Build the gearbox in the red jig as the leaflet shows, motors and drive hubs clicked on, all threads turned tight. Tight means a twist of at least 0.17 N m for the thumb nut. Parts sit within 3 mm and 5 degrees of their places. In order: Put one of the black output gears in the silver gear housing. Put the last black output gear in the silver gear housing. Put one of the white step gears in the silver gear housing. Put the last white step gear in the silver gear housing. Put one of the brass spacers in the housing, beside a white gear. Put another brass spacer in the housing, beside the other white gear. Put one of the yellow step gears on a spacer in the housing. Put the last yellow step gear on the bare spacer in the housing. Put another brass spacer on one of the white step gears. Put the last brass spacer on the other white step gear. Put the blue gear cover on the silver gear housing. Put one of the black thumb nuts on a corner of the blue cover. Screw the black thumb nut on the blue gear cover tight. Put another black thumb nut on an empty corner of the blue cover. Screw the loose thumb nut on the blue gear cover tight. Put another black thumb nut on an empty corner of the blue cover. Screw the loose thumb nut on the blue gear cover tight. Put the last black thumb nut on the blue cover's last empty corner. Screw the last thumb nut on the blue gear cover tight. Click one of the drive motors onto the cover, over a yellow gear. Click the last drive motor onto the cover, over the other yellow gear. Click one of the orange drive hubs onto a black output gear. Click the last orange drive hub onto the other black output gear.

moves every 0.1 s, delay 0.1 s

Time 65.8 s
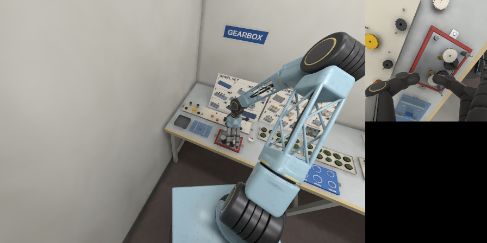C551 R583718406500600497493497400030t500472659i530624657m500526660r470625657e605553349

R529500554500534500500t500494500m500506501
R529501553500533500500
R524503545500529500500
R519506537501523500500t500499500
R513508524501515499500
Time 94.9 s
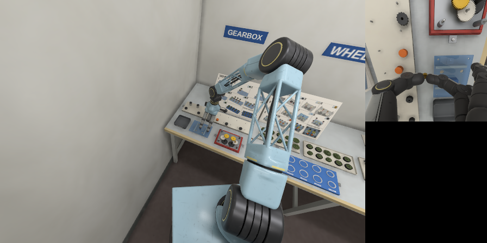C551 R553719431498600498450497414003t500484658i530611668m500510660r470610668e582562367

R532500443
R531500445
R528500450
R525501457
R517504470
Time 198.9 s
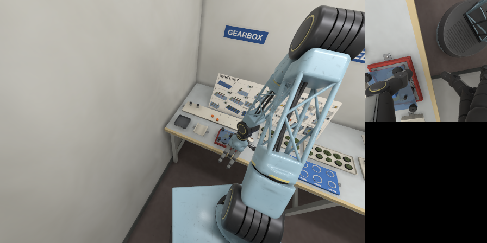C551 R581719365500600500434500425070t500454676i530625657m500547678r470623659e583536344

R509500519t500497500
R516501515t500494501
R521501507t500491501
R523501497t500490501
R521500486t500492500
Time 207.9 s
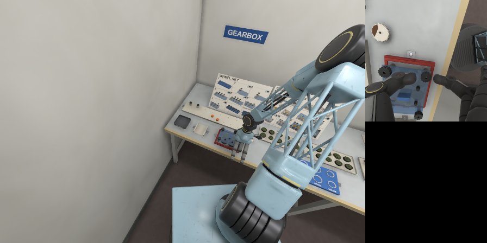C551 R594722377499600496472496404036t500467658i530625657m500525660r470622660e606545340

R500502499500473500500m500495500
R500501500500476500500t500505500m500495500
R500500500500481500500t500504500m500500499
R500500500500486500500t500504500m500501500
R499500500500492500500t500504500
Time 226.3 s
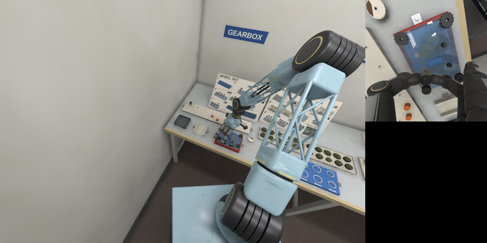C551 R582721405494600496423493436018t500477657i530602674m500518659r470608670e599552351

hold
R501497500
hold
Rt500511494i500505497m500483490
R501499500t500504498i500502499m500493497
R500501500t500499500i500501500m500499500
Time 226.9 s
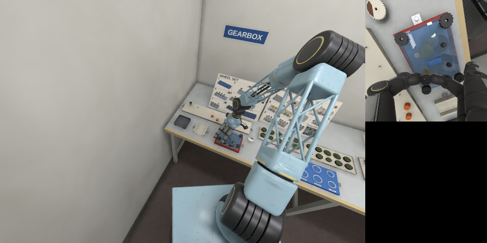C551 R582720405494600495423492436018t500477657i530603674m500518660r470608670e599552351

Rm500500499
Rt500499500m500500499
Rt500499500i500499501
Rt500497500i500503498m500503500r500503498
Rt500493501i500510494m500507500r500507495
R500499500t500489500i500513491m500512500r500507495
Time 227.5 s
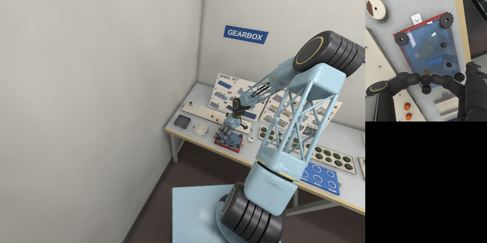C551 R582721405494600495423492436023t500475658i530603673m500521660r470608670e599552351

R500494500t500493500i500512492m500509500r500506495
R500488500t500497500i500513490m500505500r500506495
R500484500m500501500
R498483503i500509492r500507494
R491487512i500508493
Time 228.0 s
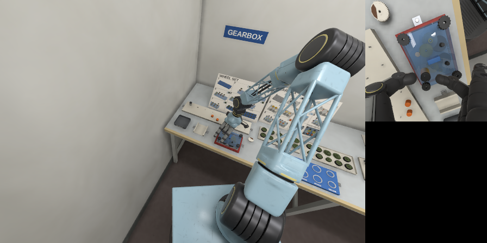C551 R582717405494600496423493436041t500467658i530617664m500531660r470614666e599550349

R482492521500499500500i500505496r500505496
R473497533i500505496r500506495
R466499541500499500500i500504496r500505496
R462500547500498500500r500505496
R460500549r500505496
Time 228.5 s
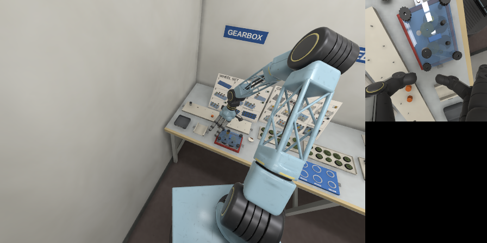C551 R572713418494600495424492436041t500467658i530623659m500531660r470618663e594552354

R460500549500499500500i500504496r500505496
R460500548500499500500i500503497r500504496
R461500548500498500500
R460500549
R460501549501499500500i500503497
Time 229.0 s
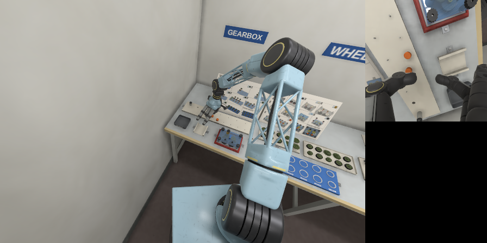C551 R551713442494600494426491434041t500467658i530620661m500531660r470623658e582564368

R460501549501499500500
R461501548501498500500i500503497
R461500549i500503497
R460501549i500503497
R461502547502499499500i500503497
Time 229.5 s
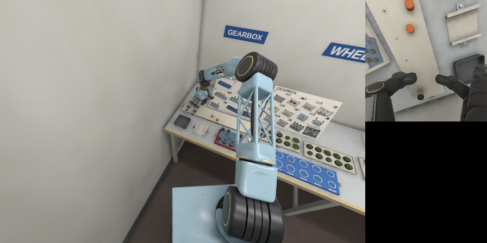C551 R531713468494600493427491432041t500467658i530618663m500531660r470624657e567582380

R466506540502498499500i500503497
R473510533
R484514521501499500500i500505496
R492515511i500506495
R498510504
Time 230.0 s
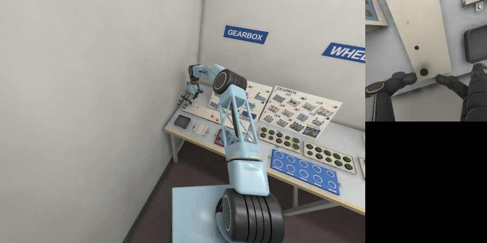C551 R516716486494600494429492430041t500467658i530616665m500531660r470624657e550604388

R500506501i500505496
Ri500505496
Ri500505496
Ri500504497
hold
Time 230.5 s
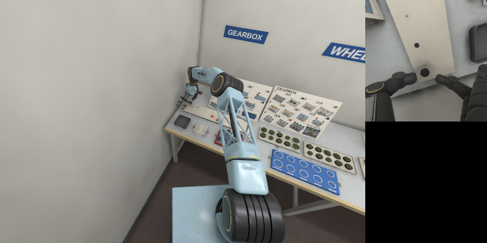C551 R515719487494600494429492430041t500467658i530622659m500531660r470624657e549607388

R501501500t500502500m500498500
R501506500t500505500m500495500
R501512499t500505500m500495500
R500516499t500504500m500495500
R500516500t500503500m500495500
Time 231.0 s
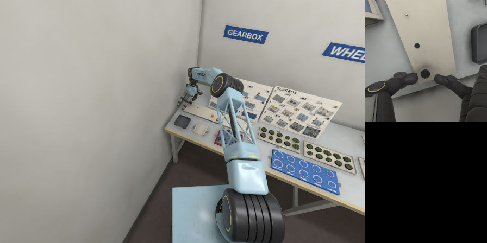C551 R515722487494600495429492430034t500471658i530624658m500527660r470624657e549608389

R500513500t500503500m500495500
R500509500m500495500
R500503500t500503500m500495500
Rt500504500m500495500
Rm500495500
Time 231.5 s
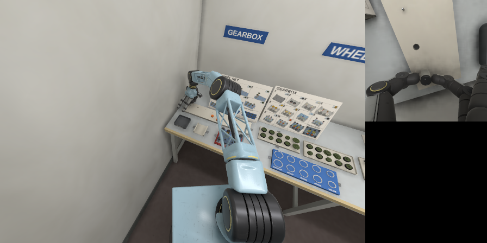C551 R515727487494600494429492430024t500474658i530624658m500521660r470624657e548613389

Rt500502498m500496498
Rt500506496i500498502m500487493r500495505
Rt500512492i500494505m500479487r500493506
Rt500513492i500490508m500478486r500493506
R500498500t500515493i500491507m500478488r500492506
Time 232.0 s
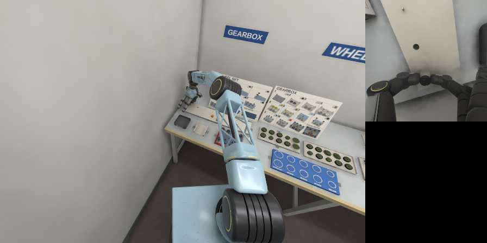C551 R515727487494600495429492430018t500476657i530620661m500517659r470620661e548612389

R500493500i500492506r500492506
R500487500i500492505r500492506
R500480500i500492505r500492505
R500476499i500492505r500492505
R501473499i500492505r500492505
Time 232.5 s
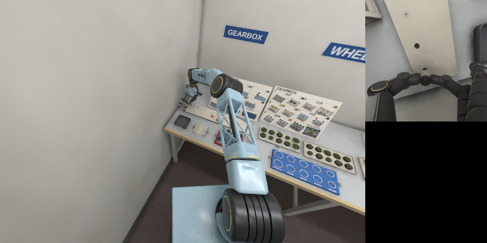C551 R515722487494600495429492430017t500477657i530607670m500518659r470608669e549609389

R503471498i500493504r500492505
R510473489
R519476479
R530484467i500498501r500499500
R537492459
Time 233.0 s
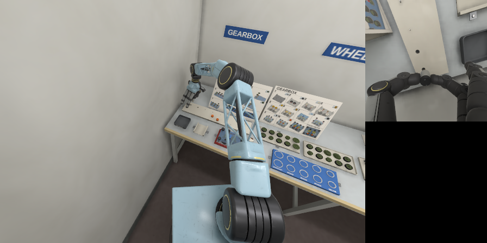C551 R520709481495600495429493430017t500477657i530600674m500518659r470600675e554594386

R541498453
R543499451i500498500r500498501
R544499451
R543499452i500498501r500497501
R543499452i500498501
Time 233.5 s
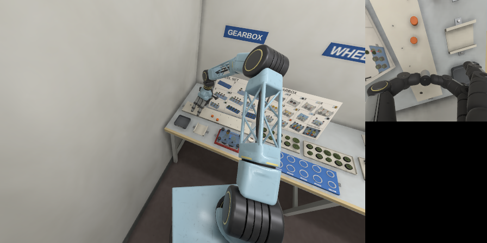C551 R539708460495600496429493430017t500477657i530597675m500518659r470598675e572571374

R543500451
R543500451499500501500r500498501
R543499452
R543499452
R543499452
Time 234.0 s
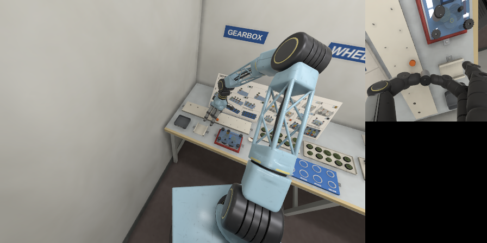C551 R561708435494600496429493430017t500477657i530595676m500518659r470595676e588557361

R543500452
R543499452
R542500453
R539501455
R531506465
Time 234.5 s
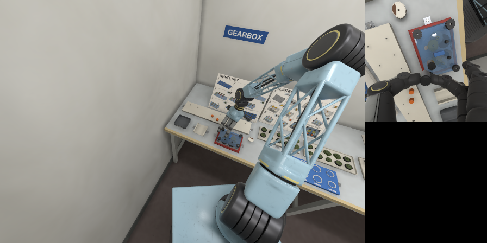C551 R585708408494600495429492430017t500477657i530595676m500518659r470594677e601547346

R522512475
R512516488
R504517495
R500512500
R499507500
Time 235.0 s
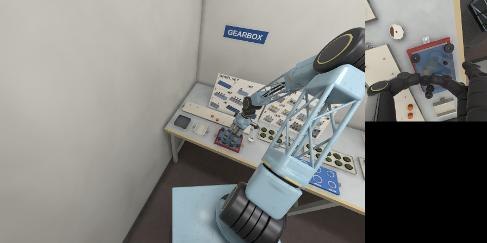C551 R593714399494600495429492430017t500477657i530595676m500518659r470594677e607548342

R500503500
hold
hold
hold
R499502500
R498506500
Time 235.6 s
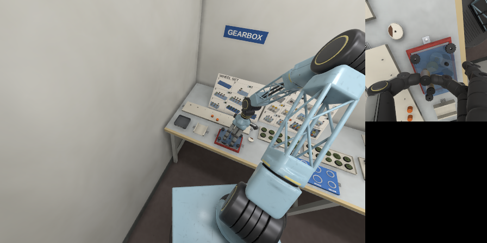C551 R593716399494600495429492430017t500477657i530595676m500518659r470594677e607549343

R498509500
R499510500
R500509500500500499500
R500508500
R500508500
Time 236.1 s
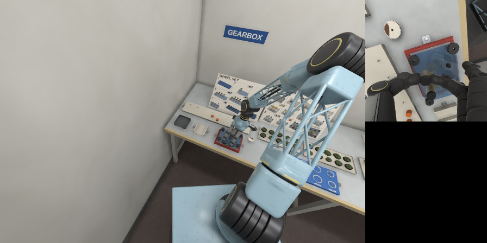C551 R593720399494600494429492430017t500477657i530595676m500518659r470594677e606552346

R500507500
R500508500
R500509500
hold
hold
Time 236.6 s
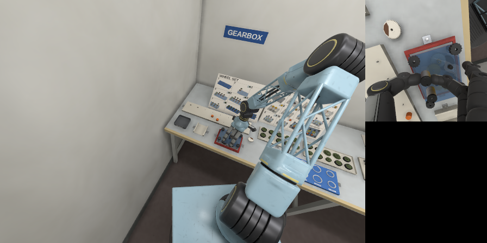C551 R593722400495600495429493430018t500478656i530595676m500519659r470595676e606553347

R499503500
R499499499
R500497500
R500496500
R500496500
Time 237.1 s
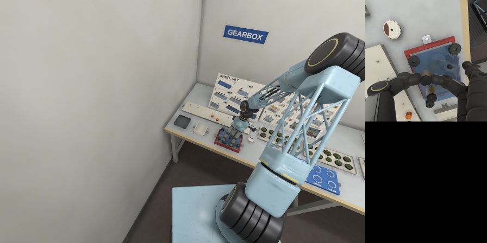C551 R593721399495600495429493430018t500477657i530595676m500518659r470595677e606552346

hold
Rt500514492m500477486
hold
Rt500511494m500482490
R500499500t500504498m500493497
R500500500t500499500m500499500
Rm500501500
Rt500499500
Rt500499500
Rt500497499m500502499
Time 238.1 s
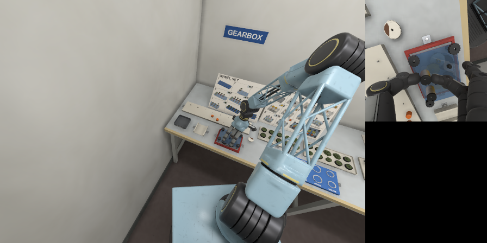C551 R593721399495600494429492430022t500475658i530595676m500520661r470595677e606552346

Rt500493500i500510495m500507499r500510495
Rt500491500i500518490m500510499r500517491
R500495500t500495500i500520488m500507500r500519489
R500489500t500499500i500516489m500503500r500516489
R499484500i500513490r500513490
R498483503i500510492r500511491
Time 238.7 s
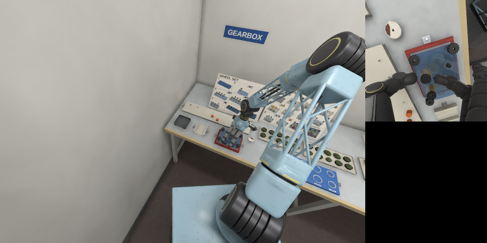C551 R593719399495600494429492430037t500468658i530614665m500529660r470613666e606551345

R494486512
R488492522500499500500
R480497534501498500500
R474499544501497499500r500501499
R471499551501497499500
